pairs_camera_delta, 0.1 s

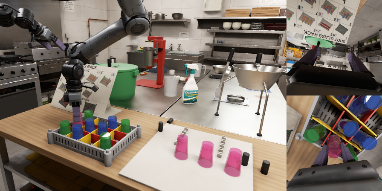R -297 96 883, -2 95 30, 30 30 -91, 42. L -477 -263 1066, 28 40 87, -92 -14 36, 94. Base. Camera 1307, 3 -95 -31

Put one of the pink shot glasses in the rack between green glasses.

R: position x=+0 y=+12 z=+4 rotation rx=+0.4 ry=-0.1 rz=+0.3 grip=+16 | L: position x=+0 y=+0 z=+0 | base forward=+0 left=+0 turn_left=+0.0
